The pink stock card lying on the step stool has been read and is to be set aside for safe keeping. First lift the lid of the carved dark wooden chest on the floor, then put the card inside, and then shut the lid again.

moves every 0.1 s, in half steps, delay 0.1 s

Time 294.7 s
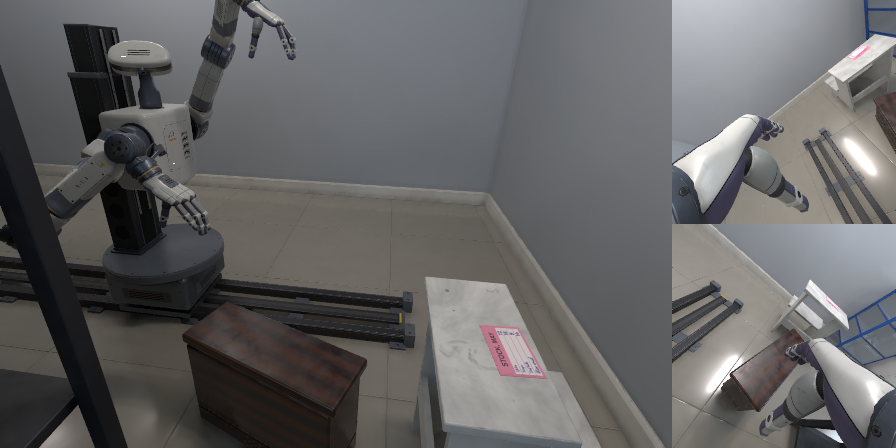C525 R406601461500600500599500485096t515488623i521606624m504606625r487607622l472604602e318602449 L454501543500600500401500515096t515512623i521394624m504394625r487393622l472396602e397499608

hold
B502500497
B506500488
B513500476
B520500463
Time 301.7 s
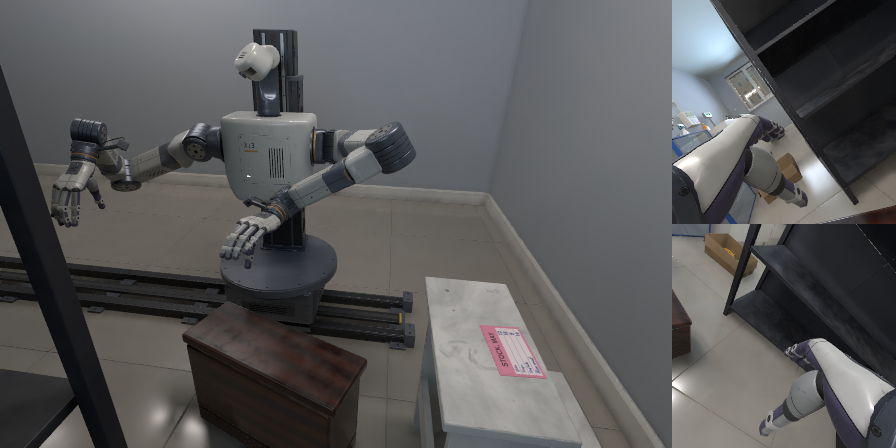C525 R335601478500600500494500400096t515488623i521606624m504606625r487607622l472604602e315602565 L447615439470572438525569568094t515507625i521398625m504397625r488398622l472398603e537557466

Re500500500 L535570531486506504500t500497500i500504500m500505500l500501501e558618522
L535568529488506504500t500498500i500501500m500501500r500505500l500504502e556610534
L533560530488506504500t500489501i500504501m500503500e552594541
L531560530488504504500t500501499i500501499m500505500r500505500l500504502e551592547
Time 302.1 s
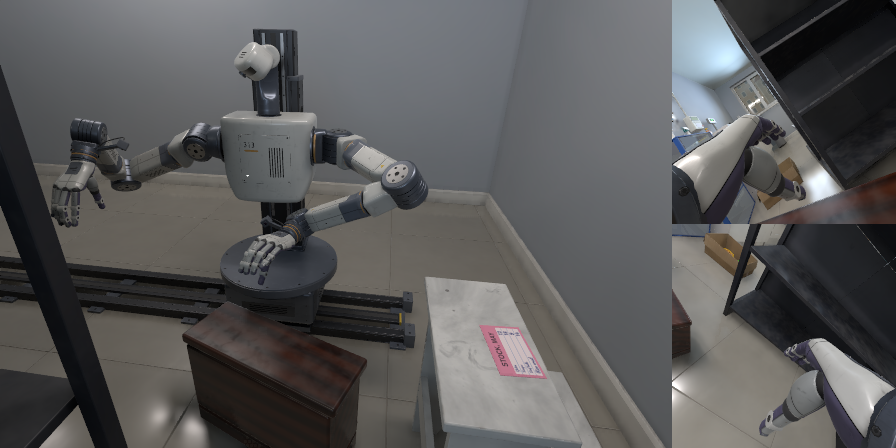C525 R335601478500600500494500400096t515488623i521606624m504606625r487607622l472604602e315602565 L454629445466566433526575561082t515499626i521404627m504401626r488404622l472402606e548579472

L530560528488504504500m500504500l500504502e548586554
L530560528488504504500t500502498i500502498m500504500r500505500l501506502e549578560
L532560528490506503500t500501499m500505500r500504500l501503501e544568564
L530560528490506503500t500498500i500504500r500505500l500504501e537560561
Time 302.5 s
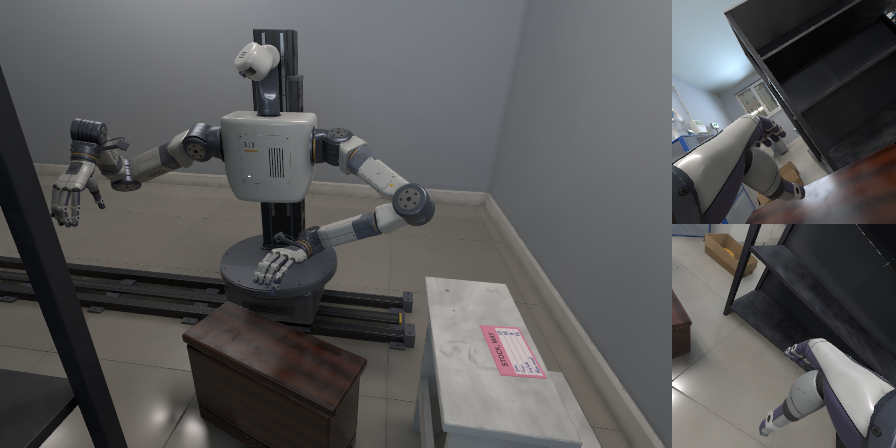C525 R335601478500600500494500400096t515488623i521606624m504606625r487607622l472604602e315602565 L459639450463561430526579555077t515498625i521407625m504406626r488408622l472408608e555592480

L530562528488504504500t500497500i500505500m500505500r500504500l500503501e523550549
L530564526488504504500i500505500m500505500r500505500l500505501e514542540
L523566517490504503500i500505500m500505500r500503500
L515572508494504501500t500497500i500504500
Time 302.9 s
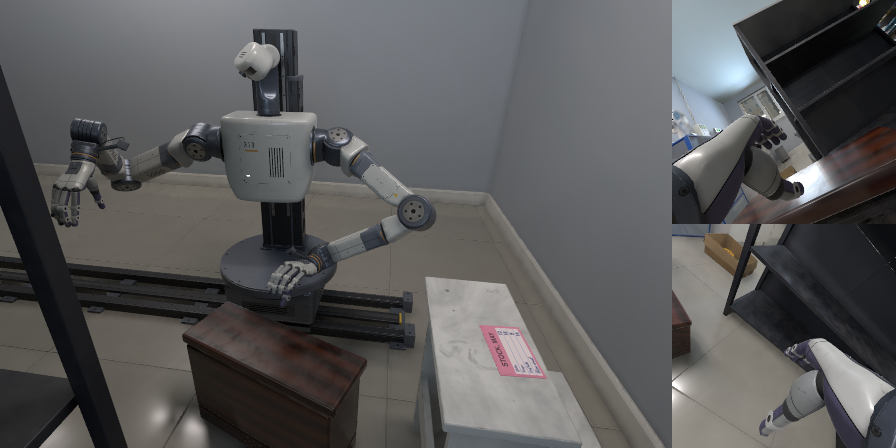C525 R335601478500600500494500400096t515488623i521606624m504606625r487607622l472604602e315602565 L465651456460554426526584548068t515495625i521413625m504413626r488414622l473412609e561602490

L501576496496502501500
L494578485t500497500i500501500
L488566475t500499500i500502500m500501500e462534487
L486552474t500491500i500506500m500503500
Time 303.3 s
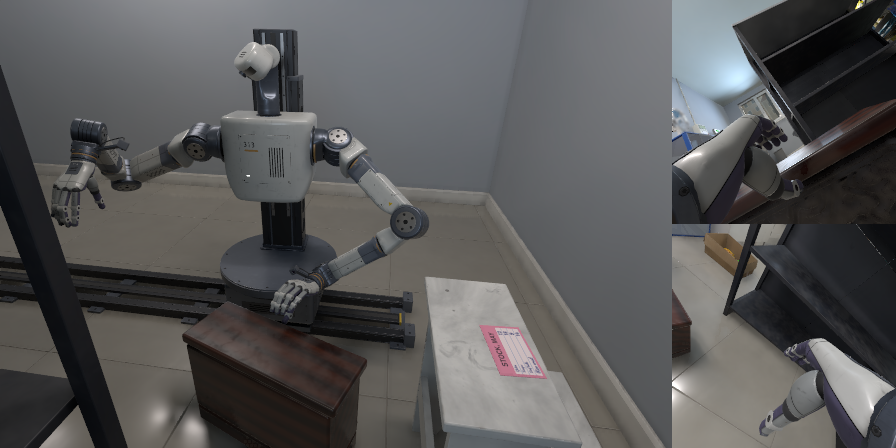C525 R335601478500600500494500400096t515488623i521606624m504606625r487607622l472604602e315602565 L465668454458552426526585546062t515493625i521416625m504415626r488415622l473413609e555612491

L484530472t500498500i500499500m500501500
L484516472i500498500
L486502474m500499500
L489500479
